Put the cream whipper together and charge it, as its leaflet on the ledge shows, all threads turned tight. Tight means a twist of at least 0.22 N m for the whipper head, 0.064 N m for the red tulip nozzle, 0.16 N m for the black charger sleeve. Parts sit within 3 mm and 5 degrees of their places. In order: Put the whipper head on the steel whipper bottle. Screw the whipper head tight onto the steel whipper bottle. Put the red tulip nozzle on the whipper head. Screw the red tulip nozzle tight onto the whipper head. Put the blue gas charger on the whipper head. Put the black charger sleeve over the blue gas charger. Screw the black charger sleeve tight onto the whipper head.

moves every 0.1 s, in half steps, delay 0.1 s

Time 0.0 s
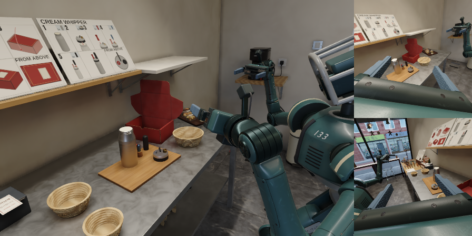C520 R580552534427506432432493573110e636621559 L517553398475507597591536521110e559618332

hold
R500496500 L500498500
R500490500e500490500 L500490500e500490500
R500478500e500478500 L500478500e500478500
R500468500e498468499 L500466500e500466500
R500460500e500460500 L500458500e500458500
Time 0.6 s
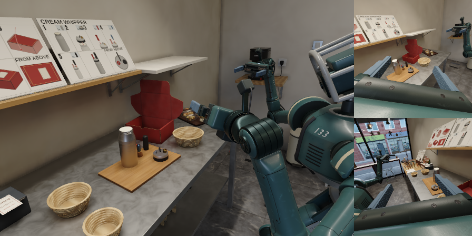C520 R580548534427506432432493573110e637618559 L517550398475507597591536521110e559616332

R500450500e502450501 L500450500e497452501
R500444500e503444504 L500446500e497448501
R500448500e501448503 L500450500e498450499
R500456500e500456500 L500456500e500454500
R500458500e500458500 L500458500e500458500
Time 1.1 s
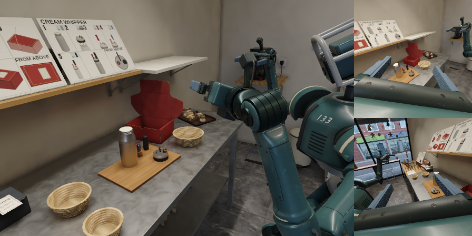C520 R580535534427506432432493573110e637605559 L517536398475507597591536521110e558603333

R500460500e500460500 L500460500e500460500
R500462500e500462500 L500462500e500462500
R500464500e498464499 L500462500e500462500
R500460500e500460500 L500460500e500460500
R500460500e500460500 L500460500e500460500
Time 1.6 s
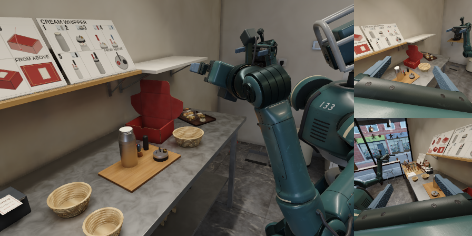C520 R580525534427506432432493573110e637595559 L517526398475507597591536521110e558592333

R500460500e500460500 L500460500e500460500
R500462500e500462500 L500462500e500462500
R500464500e500464500 L500464500e500464500
R500466500e500466500 L500466500e502466501
R500462500e500462500 L500462500e500462500
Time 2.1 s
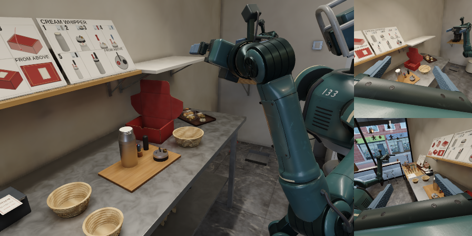C520 R580514534427506432432493573110e637584559 L517515398475507597591536521110e558582333

R500462500e500462500 L500462500e500462500
R500462500e500462500 L500462500e500462500
R500462500e500462500 L500462500e500462500
R500462500e498462499 L500462500e500462500
R500466500e497466496 L500466500e503466499
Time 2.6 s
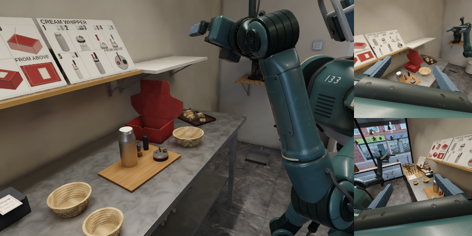C520 R580504534427506432432493573110e637574559 L517505398475507597591536521110e558572333

R500474500e497474494 L500474500e505472498
R500486500 L500486500
hold
hold
hold
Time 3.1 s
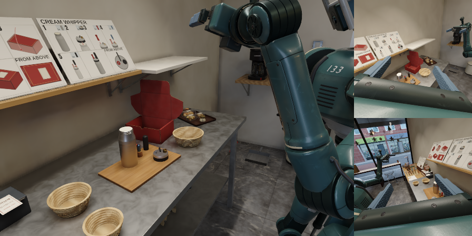C520 R580500534427506432432493573110e636569558 L517501398475507597591536521110e559566332

hold
R500498500 L500498500
B504502499
B512505497
B522509494
B532513492
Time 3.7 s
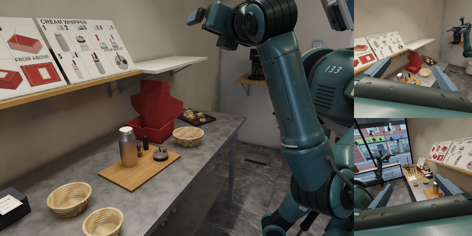C520 R578499533426506433432493573110e635569558 L515500398476507597591536520110e556566332

B541517490
B548520488
B554522486
B559524485
B562526484
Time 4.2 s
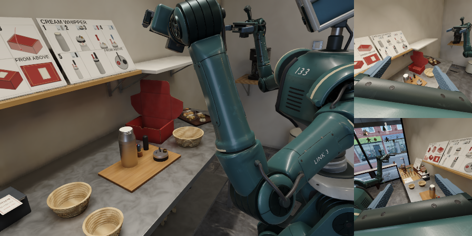C520 R556499530424506436435493576110e617569553 L487500398480507598592536516110e529566331

B563526484
B563526484
B561525484
B558523485
B552521487
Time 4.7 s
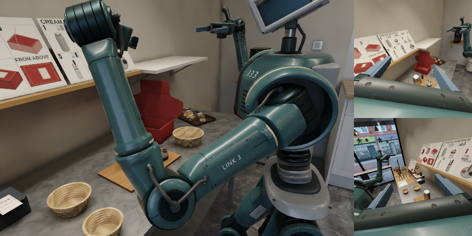C520 R527500528420506440440493580110e589568547 L450501400486507599593536511110e488566330

B546519488
B538516490
B529512492
B519508495
B509504498
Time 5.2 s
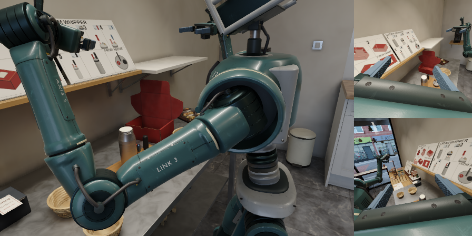C520 R508500527418506443443493582110e569568544 L427501402490507599593536507110e460566331

hold
hold
hold
hold
hold
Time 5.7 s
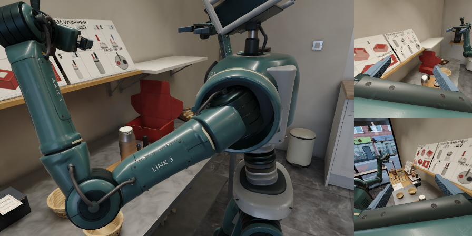C520 R508500527418506444443493582110e568568544 L426500402490507599593536507110e457566331

hold
hold
R486524501506500494500 L504524514501500498500
R471548503513500489500 L506550526500498496500
R457572504518498485500 L510574540499496493500
R449588506522498480500 L513586548499496493500
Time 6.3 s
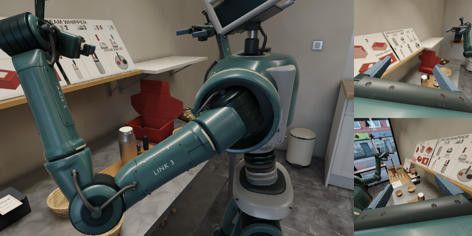C520 R505504527418512444443491582110e568569543 L427506405489507599593535508110e459570331

R444596506523498478500 L514594553500498491500
R443598503524498477500 L512596552500498491500
R445600500523498478500 L515598552500496491500e542566514
R448598499523498478500 L515596552499496493500
R449598497521498478500 L514596553499498493500
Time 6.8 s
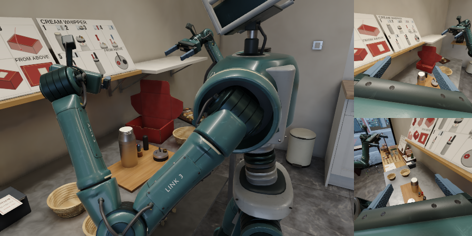C520 R490529528424539448439486578110e569572542 L431530418486508599596527511110e469587333

R451598494522498480500 L512596552500498491500
R453600490522496480500 L514598553500496491500
R457600488520496479500 L514598553500496491500
R460598485520496479500 L513598551500496491500e555546525
R460598481520496479497 L513598551500496491500
